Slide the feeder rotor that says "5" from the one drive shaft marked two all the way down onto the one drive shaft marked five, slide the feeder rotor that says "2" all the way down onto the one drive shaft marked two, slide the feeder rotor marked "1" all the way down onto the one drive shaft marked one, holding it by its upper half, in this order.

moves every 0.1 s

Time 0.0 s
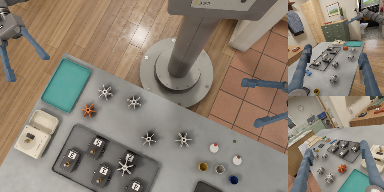C579 R410689305547513413415531459124e440713408 L573679278401509493497541591124e663729340

R500500500500500500460
R506503494500499501460
R515509484501498502460
R526515472502497504500
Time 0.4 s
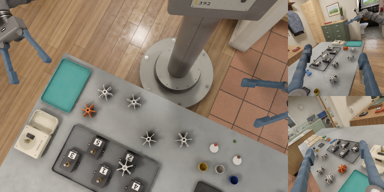C579 R412690302548514414415531458108e440714408 L573679278401509493497541591124e663729340

R535521463503496507460
R541525457504494509480
R544527453505493510500
R545527452506493511500
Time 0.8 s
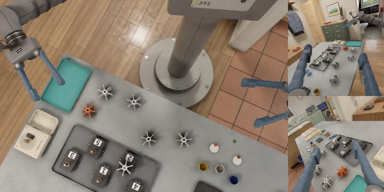C579 R425698288552523418415525453082e440716403 L573679278401509493497541591124e663729340

R546528451506492512500e488500474
R547528451506492513500
R547528451506491513500
R546528452507491513500
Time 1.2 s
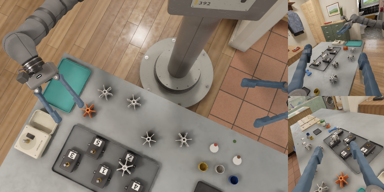C579 R441707272556536425417516446075e435715394 L573679278401509493497541591124e663729340

R546529452507491514500
R545529452507491514500e483489455
R545529452506492514500
R545528451506492513500
